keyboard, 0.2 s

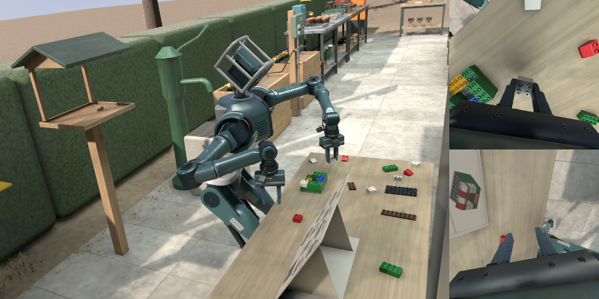R 100 780 1355, 1 100 0, -99 1 15, 46. L 440 840 1807, 0 100 1, 96 0 29, 31. Base. Camera 917, -4 38 93, 99 10 0

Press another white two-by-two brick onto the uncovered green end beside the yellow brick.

L> a49 r4 s25 q19 x31
